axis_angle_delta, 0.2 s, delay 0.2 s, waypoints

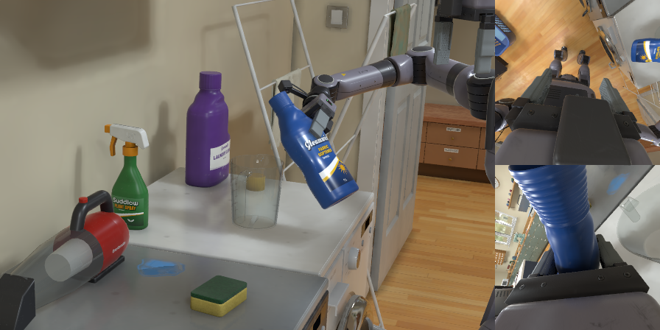R 419 -401 209, 63 68 -37, 34 -68 -65, 68. L 341 -24 430, 0 0 -100, 0 -100 0, 94. Camera 1307 1073 610, -44 -86 -26, -89 45 4

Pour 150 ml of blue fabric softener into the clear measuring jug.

right position: -0.7 2.1 -3.4; rotation: 0.61 0.01 0.79 7.2; gripper: 5.8
left position: 0.0 0.0 0.0
